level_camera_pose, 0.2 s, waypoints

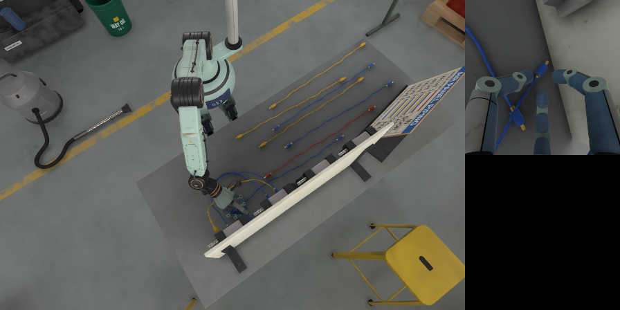R -54 1191 199, 67 59 -45, -25 -40 -88, 29, tips 0 -23 147, 20 11 146, -19 11 147. Base. Camera 2083, -8 93 36, 100 8 0
R486798300567559455475460412029t500500500i500500500m500500500 B500500500

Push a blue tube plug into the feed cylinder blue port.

R491800297567559455475460412029i499500500
